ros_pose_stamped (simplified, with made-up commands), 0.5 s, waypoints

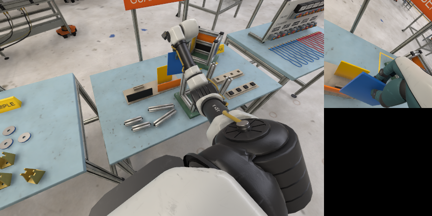R 580 -519 300, 0 0 -100, 90 -44 0, 1, tips 14 36 124, 24 51 126, 5 53 125, -10 44 56, -21 39 53. Base. Head -35 55. Camera 52 -47 766, 47 -33 -82, -57 -82 0
pose: {position: {x: 0.5804, y: -0.5188, z: 0.3002}, orientation: {x: 0.848, y: 0.530, z: 0.000, w: 0.000}}
gripper: {position: 0.0011}
thumb: {thumb_x: 0.0143, thumb_y: 0.0360, thumb_z: 0.1240}
index: {index_x: 0.0240, index_y: 0.0510, index_z: 0.1257}
middle: {middle_x: 0.0055, middle_y: 0.0532, middle_z: 0.1247}
ring: {ring_x: -0.0100, ring_y: 0.0436, ring_z: 0.0559}
little: {little_x: -0.0209, little_y: 0.0388, little_z: 0.0535}
base: {forward: 0.0000, left: 0.0000, turn_left: 0.000}
head: {pan: -0.609, tilt: 0.959}

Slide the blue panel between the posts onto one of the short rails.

pose: {position: {x: 0.5768, y: -0.5223, z: 0.3026}, orientation: {x: 0.855, y: 0.519, z: 0.000, w: 0.000}}
gripper: {position: 0.0000}
thumb: {thumb_x: 0.0172, thumb_y: 0.0549, thumb_z: 0.1170}
index: {index_x: 0.0211, index_y: 0.0409, index_z: 0.1215}
middle: {middle_x: 0.0052, middle_y: 0.0463, middle_z: 0.1211}
ring: {ring_x: -0.0101, ring_y: 0.0437, ring_z: 0.0555}
little: {little_x: -0.0204, little_y: 0.0387, little_z: 0.0537}
head: {pan: -0.608, tilt: 0.959}
